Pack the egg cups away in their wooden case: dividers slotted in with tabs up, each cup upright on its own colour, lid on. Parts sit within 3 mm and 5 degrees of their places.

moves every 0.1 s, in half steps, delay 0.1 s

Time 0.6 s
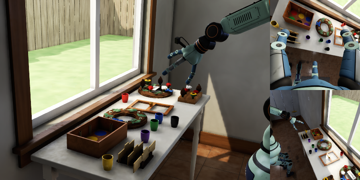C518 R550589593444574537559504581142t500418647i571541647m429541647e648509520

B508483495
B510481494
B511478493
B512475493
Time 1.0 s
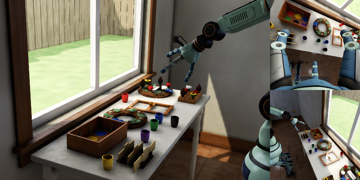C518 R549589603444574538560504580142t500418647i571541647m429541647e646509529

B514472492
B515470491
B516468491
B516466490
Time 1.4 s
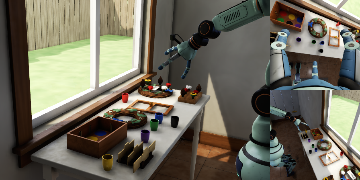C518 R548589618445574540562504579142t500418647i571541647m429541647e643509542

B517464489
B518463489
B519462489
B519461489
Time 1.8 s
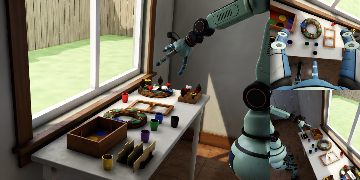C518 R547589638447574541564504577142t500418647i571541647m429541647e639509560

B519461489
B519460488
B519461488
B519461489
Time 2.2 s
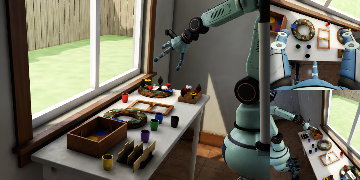C518 R547589660448574543567504574142t500418647i571541647m429541647e636509578

B519462489
B519462489
B518463489
B517465490
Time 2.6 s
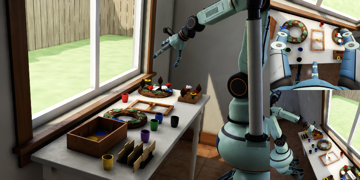C518 R547589681450574545569504572142t500418647i571541647m429541647e634509596

B516467490
B515469491
B514471491
B513474492
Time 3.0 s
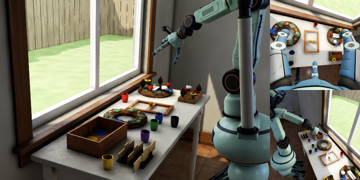C518 R548589699451574546571504570142t500418647i571541647m429541647e632509611

B512476493
B511479494
B509482495
B507485496
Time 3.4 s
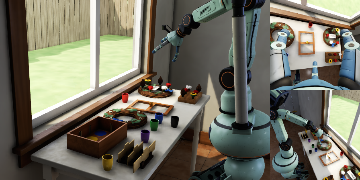C518 R549589712452574547573504568142t500418647i571541647m429541647e631509621

B506488497
B504491497
B502495498
hold
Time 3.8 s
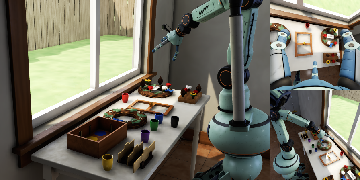C518 R549589718452574548574504568142t500418647i571541647m429541647e631509626

hold
hold
hold
R500500500t500501500i499500500m501500500
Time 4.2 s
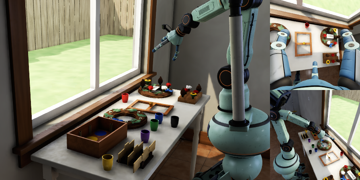C518 R549589717452574548574504568142t500418647i571541647m429541647e631509625

R498502489500496500500t500512500i490494500m510494500
R497506473498494499500
R492512453498488496500t500511500i491495500m509495500
R488516433496482495500t500507499i491495499m509495499
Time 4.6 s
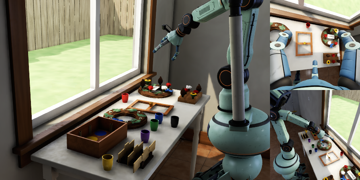C518 R549589715452574547572504569129t500427647i563536647m437536647e633510625

R486522412496474495500t500506500i491495500m509495500
R481526394496466492500t500505500i491495500m509495500
R480528386495462489500t500506500i490494500m510494500
R478528385495460489500t500507500i490494500m510494500
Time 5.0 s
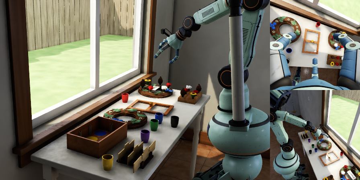C518 R545595693447578534556502583107t500436647i552530647m448530647e643511624

R478526385494456488500t500508500i490494500m510494500
R478528385495454487500t500508500i490494500m510494500
R478528385498454486500t500508500i490494500m510494500
R477528384498452486500t500508500i490494500m510494500
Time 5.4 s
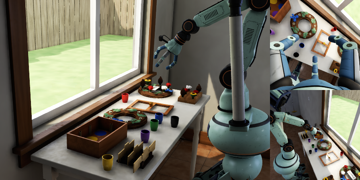C518 R541600672447583517531500595085t500444647i542524647m458524647e647511629

R478528382497450483500t500508500i489494500m511494500
R477526384500448483500t500511500i489494500m511494500
R477526384501448484500t500512500i489494500m511494500
R476528381501448484500t500512500i490494500m510494500
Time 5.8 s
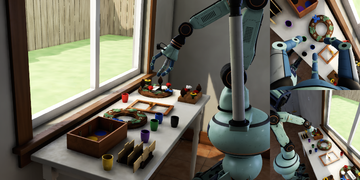C518 R537606647454589500496498600060t500454647i530517647m470517647e643510639

R476528381503450485500t500512500i495497500m505497500
R477528379504450483500t500513500i496498500m504498500
R478528382505452486500t500504500i497499499m503499499
R477530384506454487500t500508497i487492494m513492494
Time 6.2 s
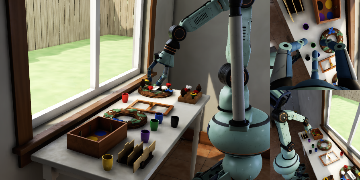C518 R532613618469594488455497590035t500472647i521512647m479512647e622510644

R477534384508456489500t500505500i499499500m501499500
R478536382509458491500t500510497i491494496m509494496
R478540385509460491500t500516494i485491491m515491491
R480544386509462491500t500499501i505503502m495503502
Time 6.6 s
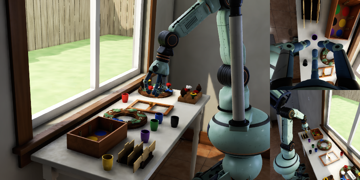C518 R528620593481597487430496571018t500479645i514508644m486508644e602513635

R479550387507466493500
R478556392508470496500m487508506
R481568399509474494500i506504502
R484578411509478494500
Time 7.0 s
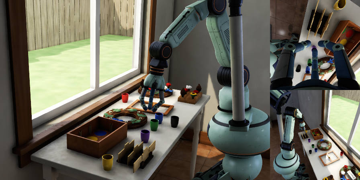C518 R524631570489599490415495552028t500477647i519511647m481511646e585522619

R485594431510482492500
R489604453510488490500
R494590477509494491500
R497564493505500493500
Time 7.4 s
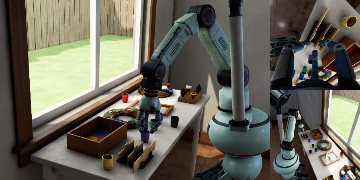C518 R521649558496600497409498542030t500477647i520511647m480511647e575533607

R500536500502500497500
R499520502501500498500
R500510500
hold
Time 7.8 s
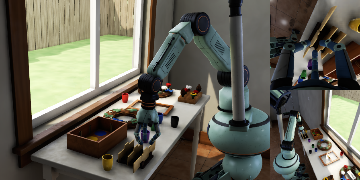C518 R521659557500600500409500541030t500477647i520511647m480511647e570539603

hold
hold
R500524507t500505500i496498500m504498500
R499546512
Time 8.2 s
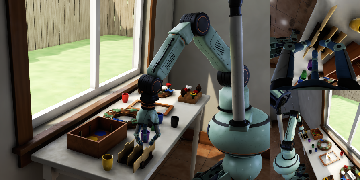C518 R521661557500600500409500541029t500477647i519511647m480511647e569540603

R499542509t500506500i496498500m504498500
R499526502t500506500i496497500m504497500
R500514500t500505500i496497500m504498500
Rt500505500i496497500m504497500
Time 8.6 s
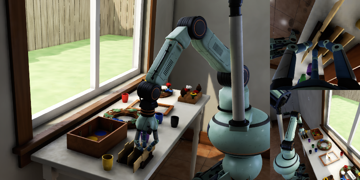C518 R521667558500600500409500541016t500485647i515508647m485508647e566543601

Rt500506500i495498500m505498500
Rt500505500i495498500m505497500
Rt500506500i495497500m505497500
Rt500500499i500499499m505497499
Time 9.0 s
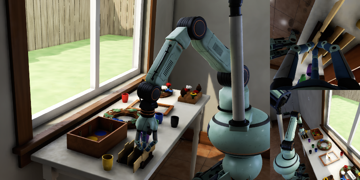C518 R521667558500600500409500541007t500489648i510507647m489507647e566543601

Rm506496499
Ri501500499m506496499
Rt500509496i492495496m507495495
Rt500523488i476486484m521487483
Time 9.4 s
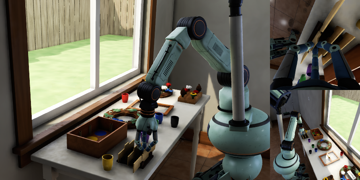C518 R521667558500600500409500541006t500488647i511506646m494505648e566543601

R500496500t500533478i465480469m531480468
R500488500t500533475i466478465m534478463
R500468500i466479465m533477463
R502446501501500498500t500531476m534478462
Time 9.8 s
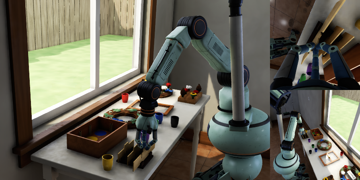C518 R521664558499600500409500541000t500492646i505505644m495505646e568541602

R498418503501498498500m534478463
R486402510
R458414529500496500500t500531477
R430444551500494500500
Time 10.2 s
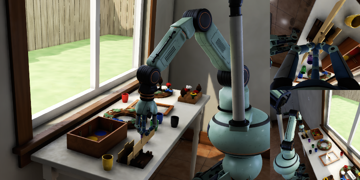C518 R519648560500600500408500540000t500492646i505506644m496505646e572535606

R411468565500494500500
R405484570500492500500
R405492570500492500500
R405496570502492501500
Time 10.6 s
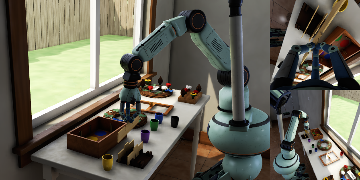C518 R498641576501600499406501534000t500492646i505506644m496505646e565539614

R405502570502492501500
R406508568502492501500
R404514567502492501500
R409518563500494503500
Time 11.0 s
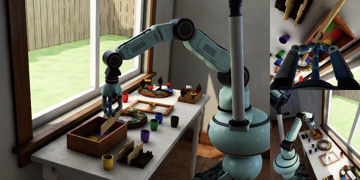C518 R477642591501600500404501529000t500492646i505506644m496505646e554551619

R430522551
R454522534502498501500
R480518515
R494512505
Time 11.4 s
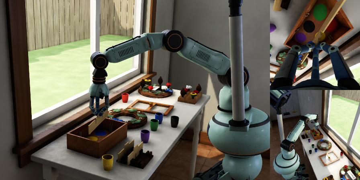C518 R466647599501600500404501527000t500492646i505506644m496505646e547561621

R499506502
R500504500
hold
hold
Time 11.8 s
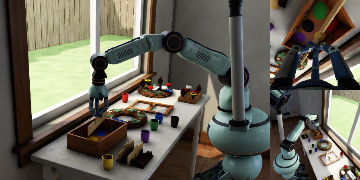C518 R466648599500600500404500527000t500492646i505506644m496505646e547562621

hold
R501506498
R501514498498502499500
R503520500498506499500
R502520501498514499500
